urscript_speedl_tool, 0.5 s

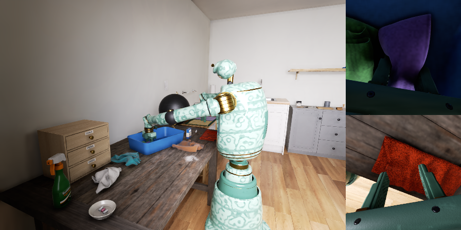R 274 376 1660, 1 100 0, -25 0 97, 50. L -173 515 1359, 2 100 1, 72 0 -69, 33. Base. Camera 539, 0 19 98, 100 0 0

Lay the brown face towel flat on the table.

speedl(in_tool([0.000, 0.000, 0.000, 0.00, 0.00, 0.00]), a=5) # right
rq_move(140) # right
speedl(in_tool([0.001, 0.000, 0.002, 0.01, 0.00, 0.00]), a=5) # left
rq_move(141) # left
set_base([0.000, 0.000, 0.000])
